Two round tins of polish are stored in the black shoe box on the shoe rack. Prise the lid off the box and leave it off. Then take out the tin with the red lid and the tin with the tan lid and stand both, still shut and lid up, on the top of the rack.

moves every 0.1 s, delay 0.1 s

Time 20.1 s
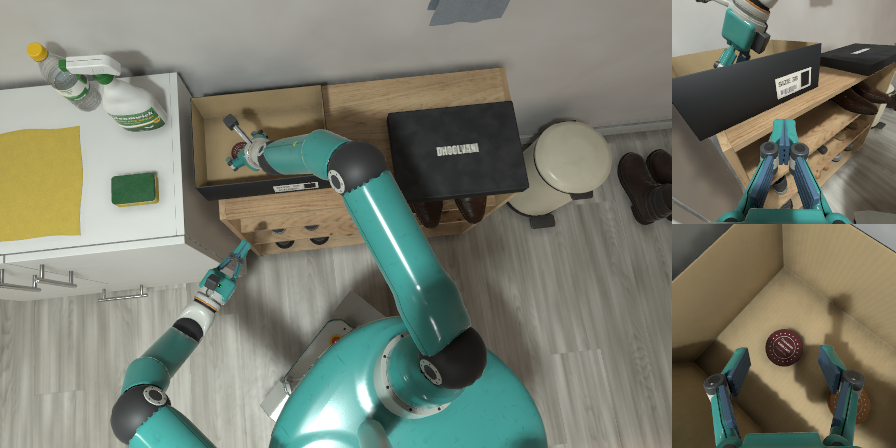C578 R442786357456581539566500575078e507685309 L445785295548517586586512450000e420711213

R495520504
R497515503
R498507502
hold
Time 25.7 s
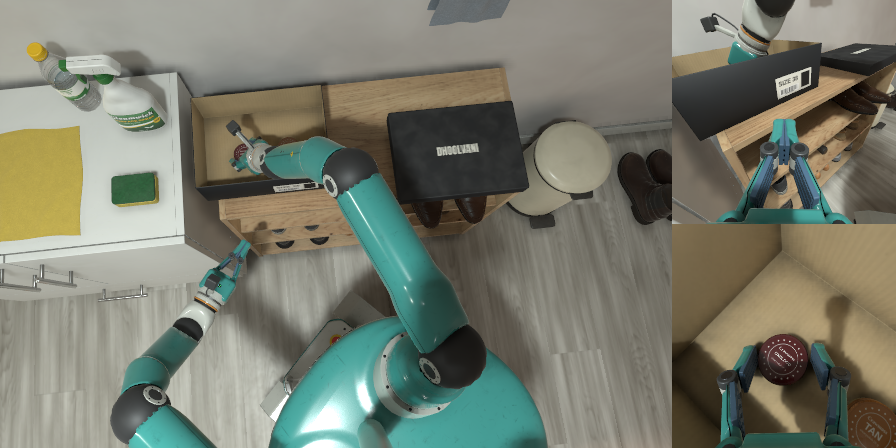C578 R441796358455580539566500576057e505694310 L445786295548517586586512450000e420711213

R501499499500500500490
R500499499500500500490
R500499500500500500490
hold
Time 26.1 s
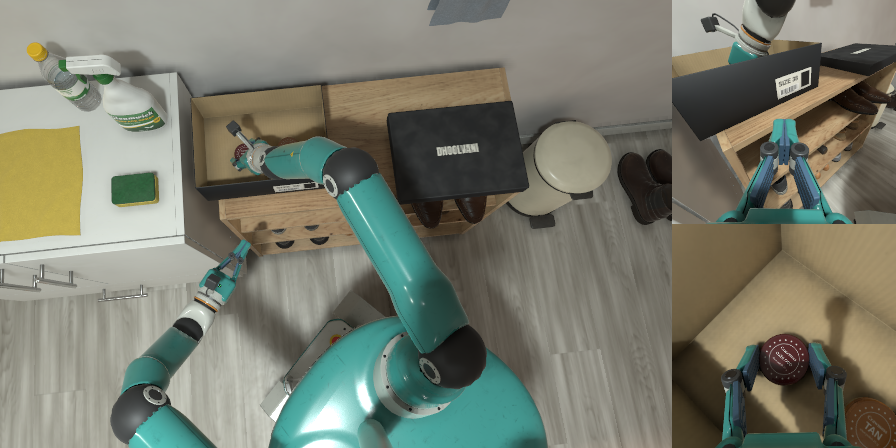C578 R441796358455580540565500576056e506694310 L445786295548517586586512450000e420711213

hold
hold
R502494498
R504484496
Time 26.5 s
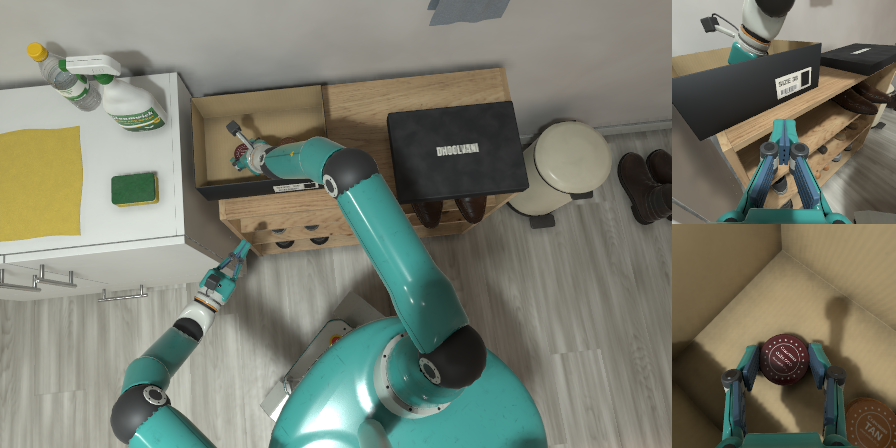C578 R441796358455580539565500576056e505694310 L445786295548517586586512450000e420711213

R505478496
R505479496
R504485497
hold
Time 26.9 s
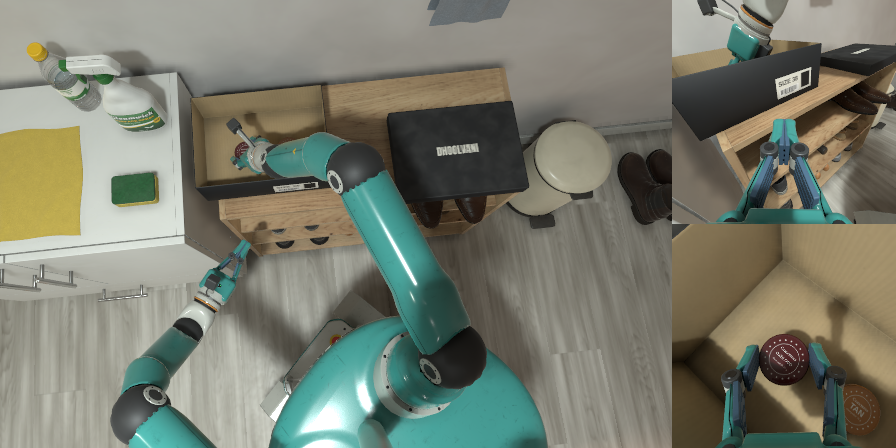C578 R442789357455580540566500576056e507687310 L445785295548517586586512450000e420711213

hold
hold
hold
R505485497
R511471495499501500500
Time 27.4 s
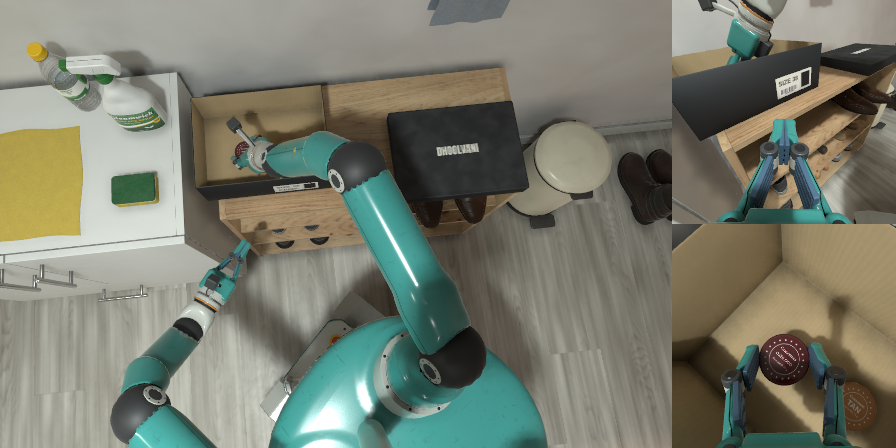C578 R443788356455580539565500576056e508685310 L445786295548517586586512450000e420711213

R524462497499504500500
R536462499499508501500
R544466503499510501500
R549472505498512500500
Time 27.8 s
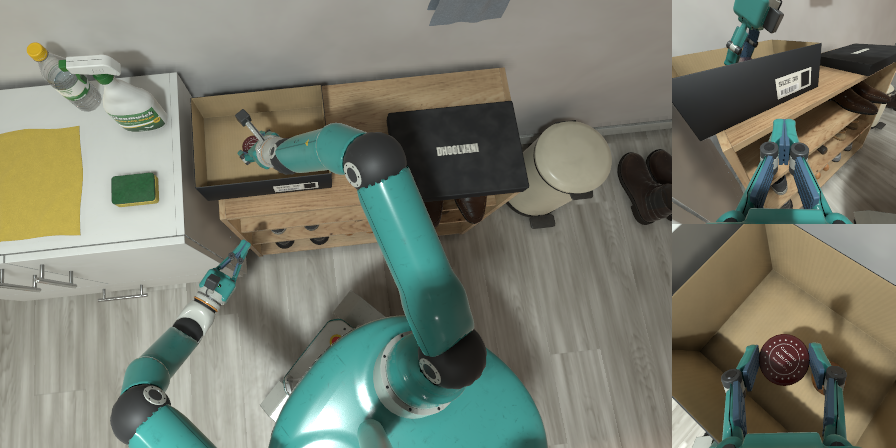C578 R452774355456580541570501571056e515671308 L445786295548517586586512450000e420711213

R552476507499513500500
R554480508500513500500
R555485509500512500500
R555490511500513500500
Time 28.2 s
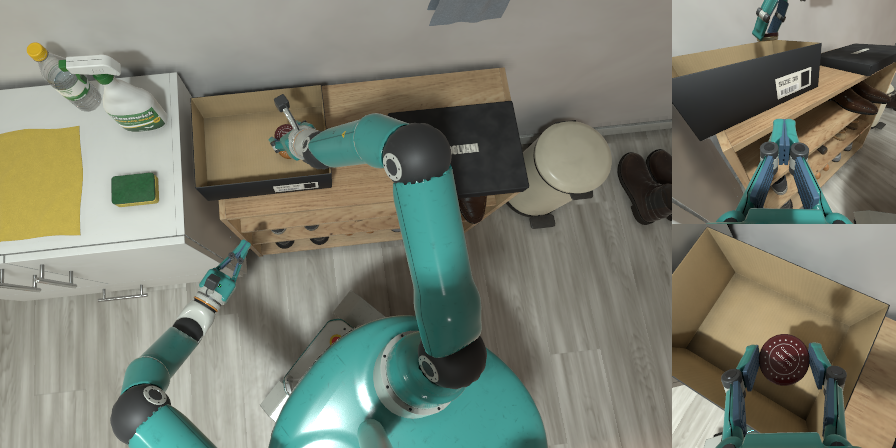C578 R473764358464580548582503558056e529659306 L445786295548517586586512450000e420711213

R555496512500514499500
R555503513500515499500
R552512514500517499500
R545522515500519499500
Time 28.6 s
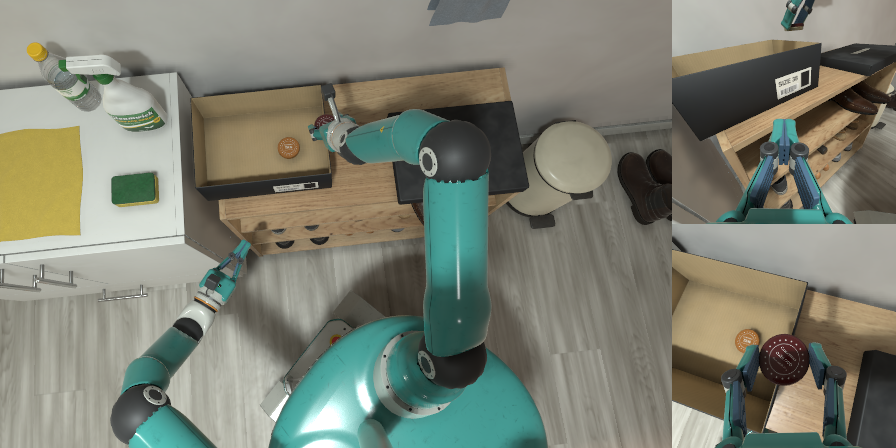C578 R497762363474580554591502540056e540655305 L445785295548517586586512450000e420711213

R533535515500519499500
R522544514501517499500
R513548513501513498500
R507546512501509498500
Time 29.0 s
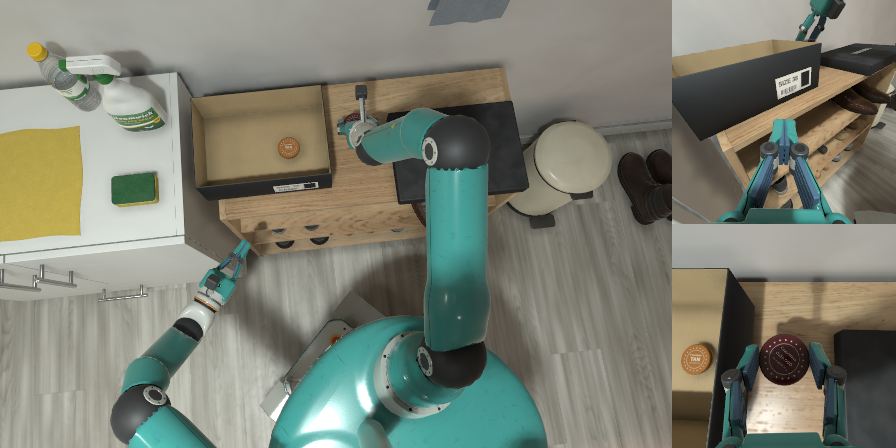C578 R512777370490580559599502515056e542666312 L445785295548517586586512450000e420711213

R502537510501505499500
R500526508
R499518506500501500500
R499514504
